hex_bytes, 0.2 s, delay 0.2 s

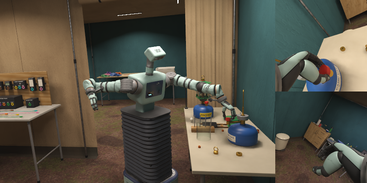R -285 336 1309, 27 93 -24, 1 -25 -97, 29, tips 12 18 104, 17 60 105, 4 60 105. L 564 468 1335, -3 100 -1, -68 -2 74, 26, tips 13 -19 105, 17 -58 105, 4 -57 105. Base. Camera 638, -1 18 98, 100 7 0

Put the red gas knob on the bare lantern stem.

800800800800800800A168008008008008008008008008008008008008008008009887FF8218048007ED8028007EE802800800800
